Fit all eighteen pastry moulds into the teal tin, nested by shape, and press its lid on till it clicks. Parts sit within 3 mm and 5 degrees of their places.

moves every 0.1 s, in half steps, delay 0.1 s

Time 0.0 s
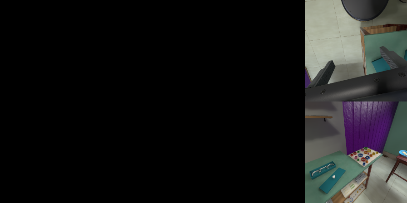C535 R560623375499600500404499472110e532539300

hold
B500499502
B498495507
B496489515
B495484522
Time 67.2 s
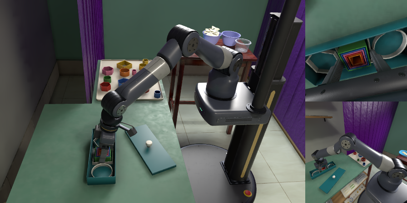C535 R465685427479598498511500401065e534589478

R503466508
R501456516
R501456540500498498500
R502470572500496498500
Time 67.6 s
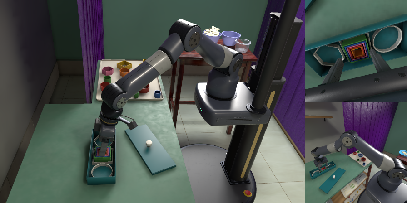C535 R465677429479598498511500401065e535585480

R504484594500496500515
R504490602502496498500
R505494606502494498500
R505496608502492498500
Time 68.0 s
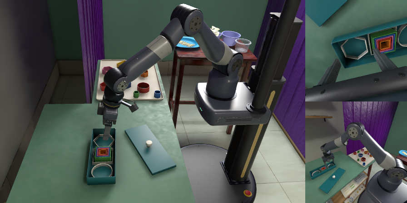C535 R465674450480598497514500401080e536574490

R505498606502490498500
R505498608502488498500
R505498606502488496500
R505498606502488496500
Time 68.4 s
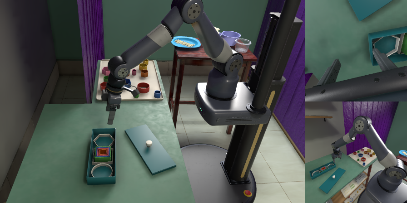C535 R466674473482598497523501403080e537566502

R505498608502488496500
R505498608504486496500
R505498606504486496500
R505498606504486496500
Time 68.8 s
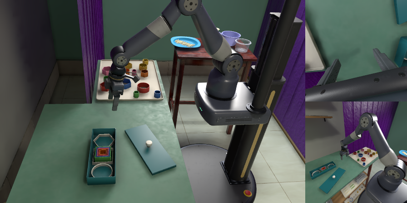C535 R466674497486599496533501406080e537562514

R504498604504484496500
R504500604502484496500
R504500604502484496500
R505498608504484496500
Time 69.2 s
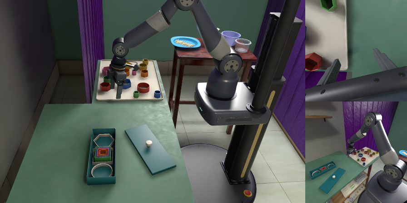C535 R466674520489599496544501410080e536561525

R505498606504484496500
R504500604504486496500
R505500606504486496500
R505500606504484496500
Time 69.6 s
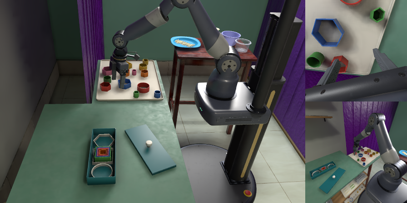C535 R466674540492600497553502415080e535561537

R505498606502484496500
R505498606502486496500
R505500606504488498500
R505500606504488498500
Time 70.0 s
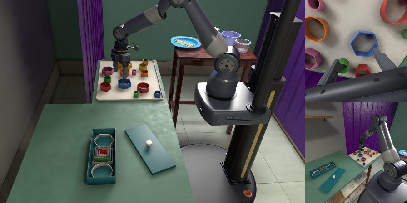C535 R467674567496600498564501423080e534564548

R504500604502488496500
R505500606502488496500
R505502606502490498500
R504504604502492498500
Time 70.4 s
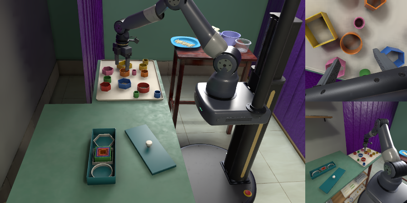C535 R467674590499600498571500429080e533570559

R504510594504494498500
R505514584504494500500
R503514562502496500500
R503512540500498500500
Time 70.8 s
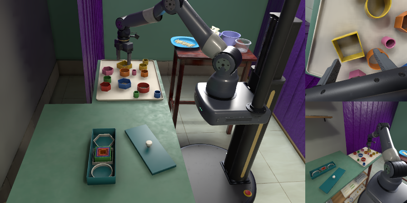C535 R468677610500600500574500433080e531578570

R502508520
hold
hold
hold
hold
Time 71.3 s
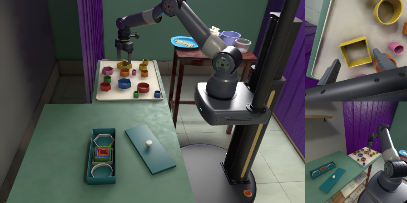C535 R468678614500600500575500434080e531581573

hold
R502500496
hold
hold
hold
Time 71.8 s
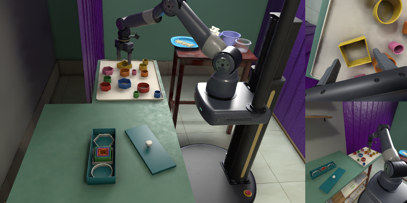C535 R468679613500600500575500433080e531581573

R502506500
R502514502
R502522502500498500500
R502524500
R502520498
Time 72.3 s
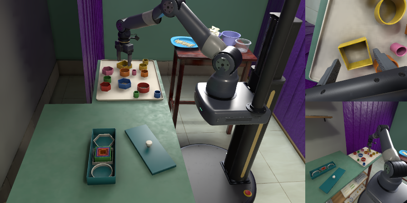C535 R468682614500600500575500434080e530583574

R502512498
hold
R502500500
R502498500500500500476
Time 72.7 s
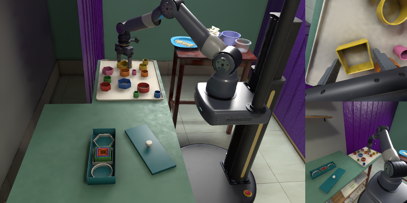C535 R468685614500600500575500434080e529584574

hold
hold
hold
hold
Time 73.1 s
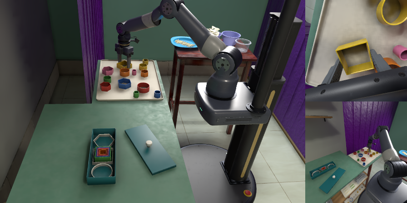C535 R468685614500600500575500434065e529584574

hold
R502496500
R502486500
R502472498
R501452492
